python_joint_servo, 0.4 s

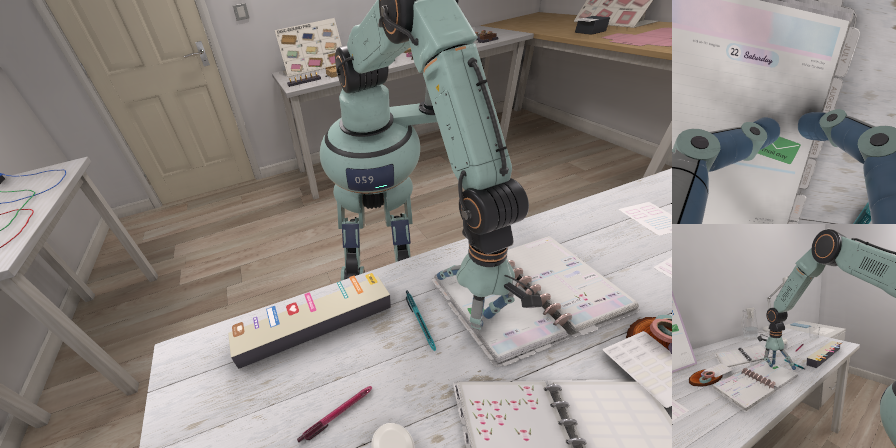R joints -19 52 84 -2 33 109, 535 205 780, 6 5 -100, 3 -100 -5, 79, tips 0 -12 146, 17 10 146, -96 55 128. Torso joints 280. Base. Camera 942 23 1353, -78 -14 -62, -6 99 -14
arm.servo_j([-0.337, 0.908, 1.469, -0.035, 0.568, 1.898])
arm.gripper.move(0.079)
arm.move_thumb(0.000, -0.012, 0.146)
arm.move_index(0.017, 0.010, 0.146)
arm.move_middle(-0.096, 0.055, 0.128)
torso.move(0.280)
base.move(0.000, 0.000, 0.000)

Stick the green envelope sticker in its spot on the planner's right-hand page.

arm.servo_j([-0.333, 0.917, 1.458, -0.019, 0.576, 1.885])
arm.gripper.move(0.083)
arm.move_thumb(0.000, -0.012, 0.148)
arm.move_index(0.022, 0.012, 0.148)
arm.move_middle(-0.098, 0.057, 0.126)
